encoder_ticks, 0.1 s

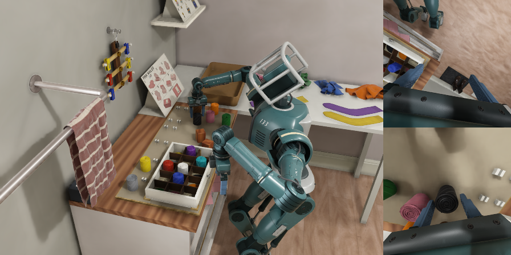R joints 76 93 -85 99 -90 82 -93, 350 -529 75, 0 0 -100, 99 16 0, 61. L joints 112 72 -82 115 -69 114 -132, 351 328 290, -1 -1 -100, 0 100 -1, 110. Torso joints 371. Base. Camera 561 1368 1210, -8 -84 -54, -100 9 0
2916,3108,1084,3175,1018,2978,986,61,3326,2866,1120,3353,1259,3340,545,110,371,0,0,2048

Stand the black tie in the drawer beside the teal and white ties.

2912,3109,1081,3176,1017,2970,986,61,3326,2866,1120,3353,1259,3340,545,110,371,0,0,2048
